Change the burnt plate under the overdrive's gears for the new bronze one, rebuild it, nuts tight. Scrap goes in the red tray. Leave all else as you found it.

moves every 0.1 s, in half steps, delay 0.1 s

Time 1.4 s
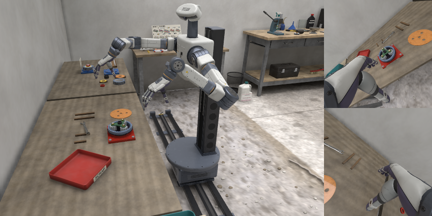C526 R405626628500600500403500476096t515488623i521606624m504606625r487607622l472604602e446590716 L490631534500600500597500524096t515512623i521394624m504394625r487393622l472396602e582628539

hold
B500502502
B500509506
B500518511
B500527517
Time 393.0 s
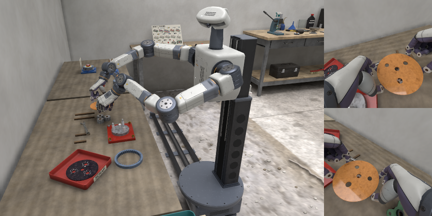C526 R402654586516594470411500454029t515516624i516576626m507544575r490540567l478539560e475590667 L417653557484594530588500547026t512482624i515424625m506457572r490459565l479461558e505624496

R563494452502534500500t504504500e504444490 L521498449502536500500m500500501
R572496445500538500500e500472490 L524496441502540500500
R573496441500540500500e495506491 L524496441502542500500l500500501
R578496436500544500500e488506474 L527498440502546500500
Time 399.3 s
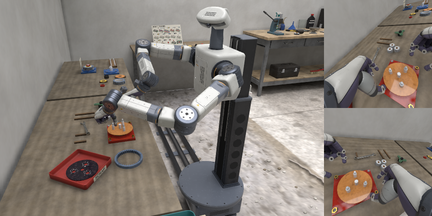C526 R450651550484594469412500547032t515515625i515579626m507544575r490540567l478539560e468583631 L432651517516594530588500453032t515485624i515421625m506457574r490459566l479461560e522621467

B500501501
B500508511
B500519528
B500531545
B501536552
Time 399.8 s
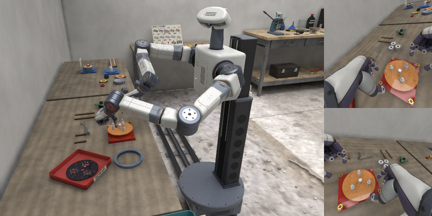C526 R452651544485594468410500544032t515515625i515579626m507544575r490540567l478539560e467583624 L435651510515594530590500456032t515485624i515421625m506457574r490459566l479461560e527621462

B503533547
B503522532
hold
hold
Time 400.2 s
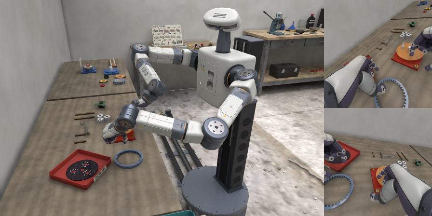C526 R462652511489594468405499531032t515515625i515579626m507544575r490540567l478539560e466583595 L450652475510594533595501469032t515485624i515421625m506457574r490459566l479461560e547621442

hold
R500500500500500500500
hold
hold
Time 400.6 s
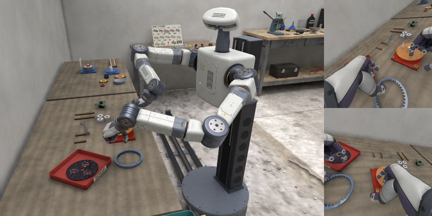C526 R461651513489594467405500531032t515515624i515579626m507544575r490540567l478539560e466583595 L449651478511594533595500468032t515485624i515421625m506457574r490459566l479461560e546621443

hold
hold
hold
hold
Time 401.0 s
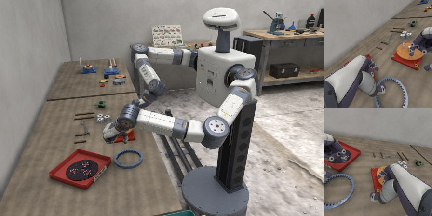C526 R461651512489594467405500531032t515515624i515579626m507544575r490540567l478539560e466583595 L449651477511594533595500469032t515485624i515421625m506457574r490459566l479461560e547621443

hold
R490502510502498500500 L500496500
R478502523502496498500 L502492500498498500500
R458504544507494497500 L511488496496494501500
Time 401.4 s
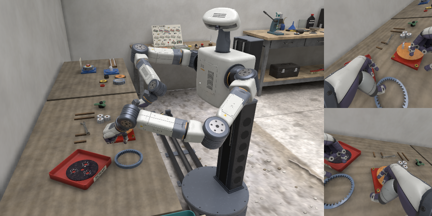C526 R461652513489594468405499531032t515515624i515579626m507544575r490540567l478539560e466583595 L449651477511594533595500469032t515485624i515421625m506457574r490459566l479461560e547621443

R441506563509490497500 L522488492496492501500
R425510581511488498500 L535488488493488503500
R418510589513486498500 L543488483491486503500
R413510593515486496500 L552486481491484503500
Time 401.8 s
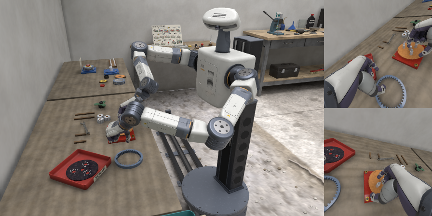C526 R450653524492596472403500525032t515515624i515579626m507544575r490540567l478539560e464582609 L453649475508595530596500474032t515485624i515421625m506457574r490459566l479461560e551620439

R413512593515486496500 L559484476492484501500
R411512592513486498500 L563484474490482500500
R413512593513486498500e515498576 L564486472488482500500
R411510592514486498500e517498568 L563486474488482500500
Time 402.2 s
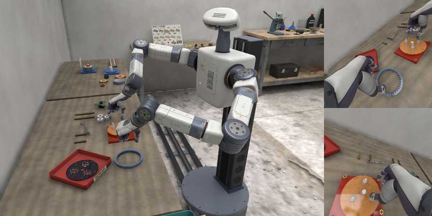C526 R433656543497598481401500515032t515515624i515579626m507544575r490540567l478539560e466582627 L464646470503597524599500485032t515485624i515421625m506457574r490459566l479461560e563619432

R411512592514486498500e517500558 L564484472488482500500
R411512592514486500500e516506551 L563484474488482500500
R415512591514486500500e513506541 L563484474490482500500
R423520582514486500500e509508528 L563486474490480500500
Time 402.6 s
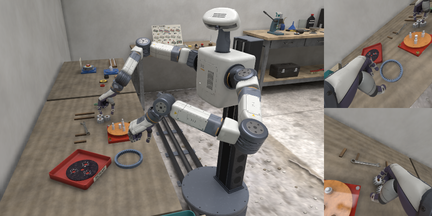C526 R416658561500600490400500506032t515515624i515579626m507544575r490540567l478539560e469582639 L477643465500599516600500498032t515485624i515421625m506457574r490459566l479461560e576615428

R438530566512486500500 L564486472488480498500
R463536540510490502500 L564486472488482498500
R485532514506494501500 L561484474488482498500
R500520500 L555486477490484498500
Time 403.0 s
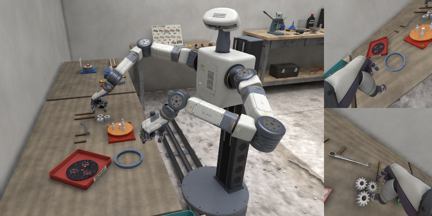C526 R403663575500600498400500497032t515515624i515579626m507544575r490540567l478539560e470585643 L489640459498600508599501511032t515485624i515421625m506457574r490459566l479461560e588611425

L548490480492486497500
R500502500 L537492484494490497500
L528494489494492497500
L520496491496494499500
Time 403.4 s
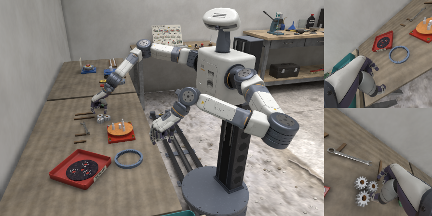C526 R403666576500600500400500495032t515515624i515579626m507544575r490540567l478539560e470586642 L499638455499600503598500521032t515485624i515421625m506457574r490459566l479461560e597607424

L513496494498496500500
L509498497
hold
L500500500
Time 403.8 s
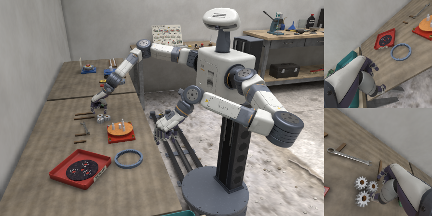C526 R403666576500600500400500496032t515515624i515579626m507544575r490540567l478539560e470586642 L502637453499600501597501524032t515485624i515421625m506457574r490459566l479461560e600606424

hold
hold
R502512500
R502522500
R502532500502500500500
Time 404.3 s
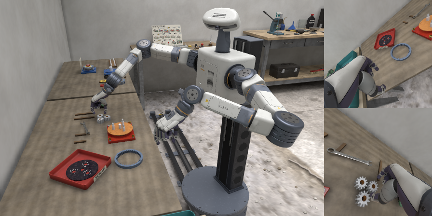C526 R403666575500600499400500496032t515515624i515579626m507544575r490540567l478539560e470586642 L502637453499600501597500524032t515485624i515421625m506457574r490459566l479461560e600606424

R500528500
R502528502
hold
R499528504
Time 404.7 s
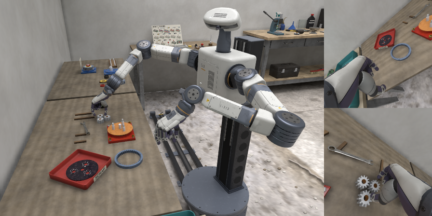C526 R404668575500600500400500495032t514515624i515579626m507544575r490540567l478539560e469587641 L503637453499600501597501524032t515485624i515421625m506457574r490459566l479461560e600606424

R499528504t502500501
hold
Rt502511501i500488500
hold
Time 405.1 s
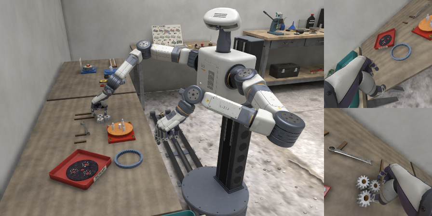C526 R404668575501600500400501495032t514515624i515579626m507544575r490540567l478539560e469587641 L503637453499600501597501524032t515485624i515421625m506457574r490459566l479461560e600606424

Rt502512500i500487500
Rt502512500
Rt502505499i500496499r500500499
Rt503510498i501493498m500500498r500500498l500500498
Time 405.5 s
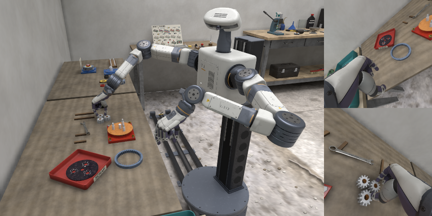C526 R404668575501600500400501495022t513517625i515565626m507544575r490540567l478539560e469587641 L503637453499600501597501524032t515485624i515421625m506457574r490459566l479461560e600606424

Rt503513498i501492498m500500497r500500497
Rm500500497r500500497l501500497
Rt502513499m500500497r500500497
Rm500500497r500501498l500500498
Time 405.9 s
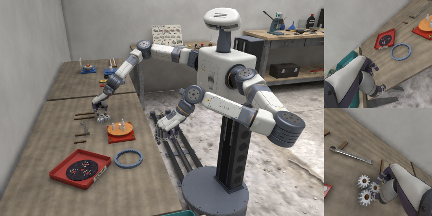C526 R404668575501600500400501495018t513518624i516558624m507544571r490540563l479539557e469587641 L503637453499600501597501524032t515485624i515421625m506457574r490459566l479461560e600606424

Rr500501498
Rt503514498i500498499l500501499
Rt503515498i500497499m500500498r500500498l501501499
Rt503516498i500497499r500501498l501501498
Rt503515498i501497499m500500498
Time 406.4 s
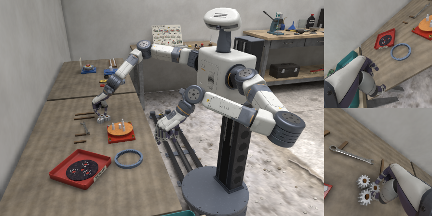C526 R404668575501600500400501495014t513521624i516555623m507544569r490541561l479540555e469587641 L503637453499600501597501524032t515485624i515421625m506457574r490459566l479461560e600606424

Rt502514498i500498500m500501498r500501498
Rt503515497i501496499l500500499
Rt503516497i501495499m500500498r499500498l500500499
Rt503515497i501497499m500500498r499501498l500501498
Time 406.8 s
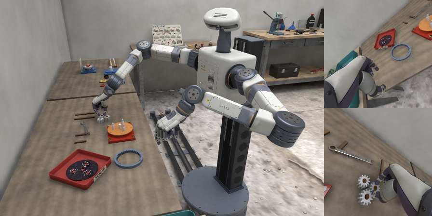C526 R404669575500600500400500495011t513523624i517553622m507545566r490542559l479541553e469588641 L503637453499600501597501524032t515485624i515421625m506457574r490459566l479461560e600606424

Rt502511498i499501500m500500498
Rt502502500i499505502r500501498
Rt501500500i498507502r500500499
R495518505t501498501i498508503m499500501r500499501l500499501
R495508505500502500500t501497501i498510503m499500502r500499503l500499502
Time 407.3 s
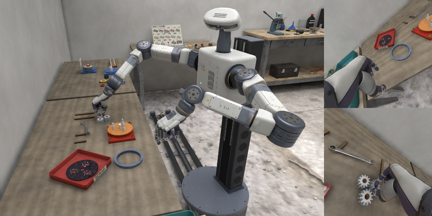C526 R404669575500600500400500495002t514530623i517550621m507545564r490543556l478542551e469588641 L503637453499600501597501524032t515485624i515421625m506457574r490459566l479461560e600606424

R497488504500504500500t501497501m500499504r500499503l501499503
R497458504500508500500t501497501i499509503m500499504r500499503l501499503
R507428493500512502500t500500501i499507502m500499504r500499503
R526410478500516502500t500502501i499505501m500500505r500499505l500499504e505452495
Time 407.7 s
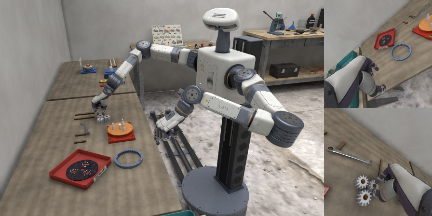C526 R403666576500600500400500498009t515527624i516559624m507544568r490541560l479540554e470586642 L502637453500600501597500524032t515485624i515421625m506457574r490459566l479461560e600606424

R548424459500516500500m500500505r500499505l500499504
R538460466m500499503
R519492483502504498500i500501500m500500502r500500502
hold
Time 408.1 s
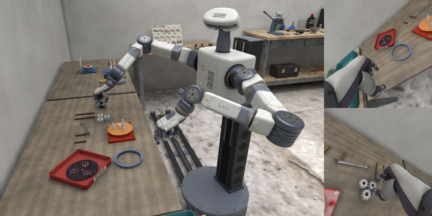C526 R410652570499600500400499507010t515529625i515564625m507543573r490540565l478539559e470579640 L502637453499600501597500524032t515485624i515421625m506457574r490459566l479461560e600606424

R500502502500502500500
hold
hold
R495506503500496500500t500498500i500502500
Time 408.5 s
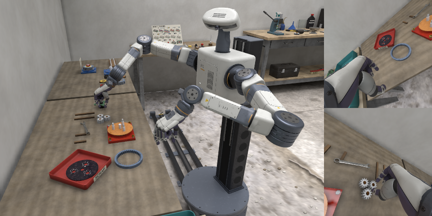C526 R411652570499600500400499508010t515529625i515564625m507543574r490540566l478539559e470579640 L502637453500600501597500524032t515485624i515421625m506457574r490459566l479461560e600606424

R488514510500492500500t500486500i500514500
R478526523500484500500t500486500i500514500
R471536529500476500500
R471548527500470500500
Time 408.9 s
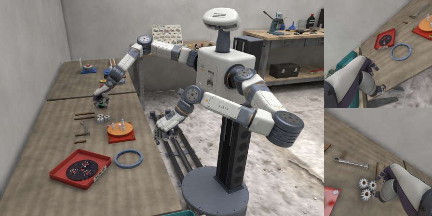C526 R409654572499600500400499503026t515519625i515575625m507543574r490540566l478539559e470580641 L502637453499600501597500524032t515485624i515421625m506457574r490459566l479461560e600606424

R476554520500470500500
R488544510500478500500t500499500i500501500
R495532505500486500500
hold
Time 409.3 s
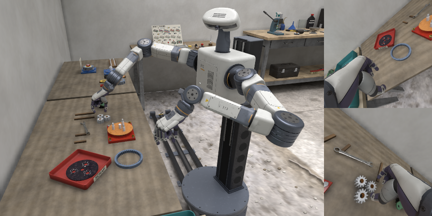C526 R404664576500600501401500484031t515515625i515579625m507543574r490540566l478539559e471585645 L502637453500600501597500524032t515485624i515421625m506457574r490459566l479461560e600606424

R500506500
hold
hold
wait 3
R500500500500516500500
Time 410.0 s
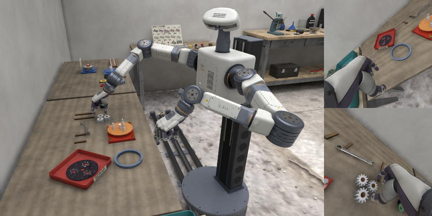C526 R404666576500600500402500482032t515514625i515579625m507543574r490540566l478539559e471586645 L502637453500600501597500524032t515485624i515421625m506457574r490459566l479461560e600606424

R500500500500536500500
R500502498500564500500
R500502498500584500500e478500437
R500502498500596500500
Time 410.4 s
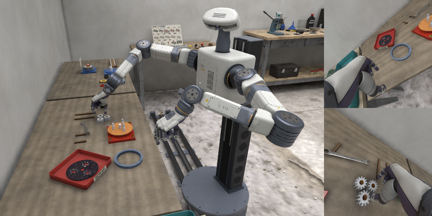C526 R404666576500600500401500512032t515514625i515579625m507543574r490540566l478539559e469586641 L502637454500600501597500524032t515485624i515421625m506457574r490459566l479461560e600606424

R500502498500598500500
R500502498500598500500
R500504498500598498500
R500504500502598498500
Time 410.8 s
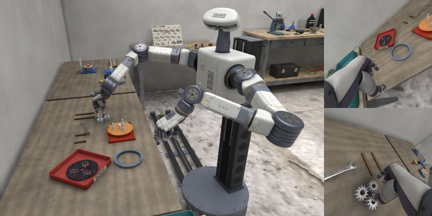C526 R404666576500600499429500571032t515514625i515579625m507543574r490540566l478539559e465588626 L502637453500600500597500524032t515485624i515421625m506457574r490459566l479461560e600606424

R502504498502598498500 L500500500
R502504498502598500500
R500504498500596500500
R500508500500584500500
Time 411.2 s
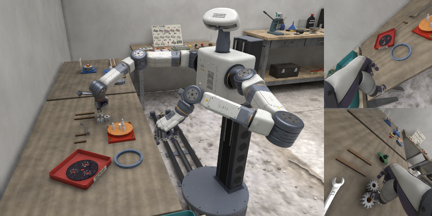C526 R404667575500600500489500599032t515514625i515579625m507543574r490540566l478539559e463594608 L502637453500600500597500524032t515485624i515421625m506457574r490459566l479461560e600606424

R498512500500572500500
R500518502500548500500
R500524502
R499526504502504500500
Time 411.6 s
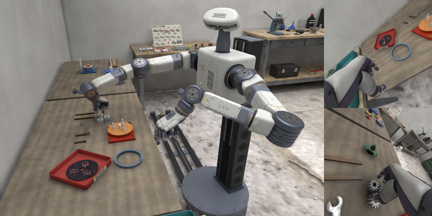C526 R404668575500600499532501595032t513515624i515579625m507543574r490540566l478539559e466603591 L502637453499600501597500524032t515485624i515421625m506457574r490459566l479461560e600606424

R498526502t503499500
R498526502
Rt505499500
Rt506499501
Rt504507501i500492500
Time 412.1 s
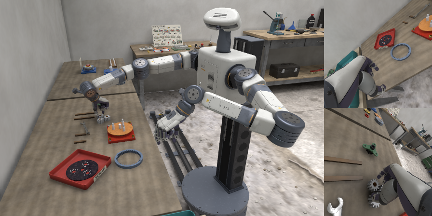C526 R404669575499600498533502594031t512515623i515579625m507543574r490540566l478539559e466604590 L503637453499600501597501524032t515485624i515421625m506457574r490459566l479461560e600606424

Rt503511501i500488500
Rt503511501i500488500
Rt503511501i500495500
Rt503512500i500495500
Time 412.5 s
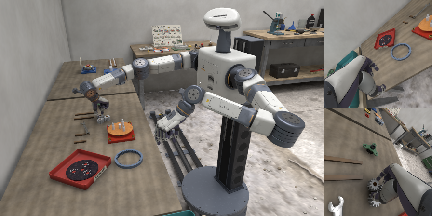C526 R404668575499600498533503594024t512518624i515569626m507543574r490540566l478539559e466604590 L503637453499600501597501524032t515485624i515421625m506457574r490459566l479461560e600606424

Rt503504499i500496499
Rt504509498i501491498m500500498r500500498l501500499
Rm500500497r500500497l501501498
Rt503510499
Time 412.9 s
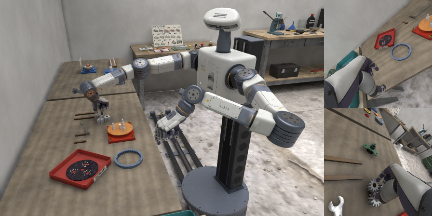C526 R404668574499600498533503594021t512518624i516564625m507543574r490540566l479539559e466604590 L503637453499600501597501524032t515485624i515421625m506457574r490459566l479461560e600606424

Rm500500498r500501498l500501498
Rm500500498l500500499
hold
Rr500500499
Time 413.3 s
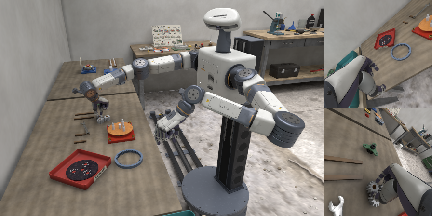C526 R404669574499600498533503594019t512518624i516561624m507544570r490541563l479540556e467604590 L503637453499600501597501524032t515485624i515421625m506457574r490459566l479461560e600606424

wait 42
R501516508
R501504508
R499488508
R499472506504494499500t503508499i500498500
